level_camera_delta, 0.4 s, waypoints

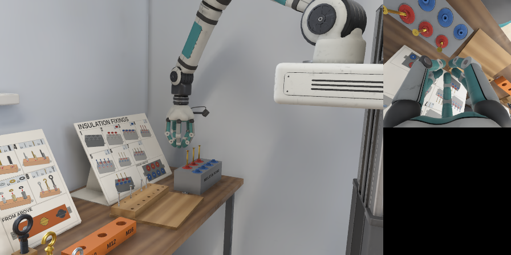R -37 251 1201, 0 100 0, -66 0 -75, 20, tips 0 -18 146, 17 -5 146, 11 14 147, -10 14 147, -17 -5 146. Base. Camera 432, 0 15 99, 100 -3 0

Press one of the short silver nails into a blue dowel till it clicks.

R393507420500484499499t500500500i500500500m499500500r500499500l500500500 B500500500
